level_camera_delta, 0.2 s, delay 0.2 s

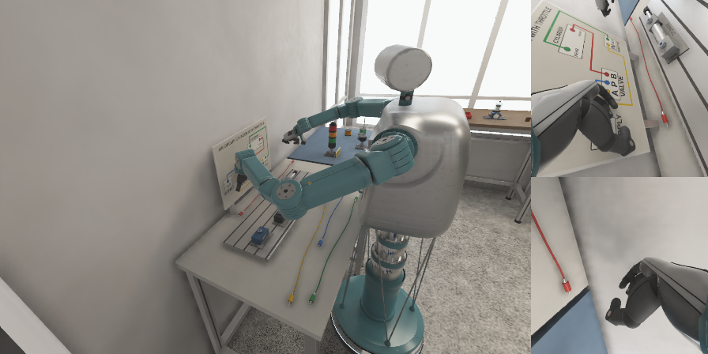R 115 602 1465, 21 77 60, -94 0 34, 13, tips 17 27 106, 18 66 108, 6 44 75. L -170 570 935, -42 91 2, -4 0 -100, 26, tips 16 -18 107, 16 -75 107, 6 -44 74. Base. Camera 1589, -4 49 87, 100 9 0

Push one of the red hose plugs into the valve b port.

R500567501501500500499t500500500i500500500m500500500 L500593501501500500500t500500500i500500500m500501500
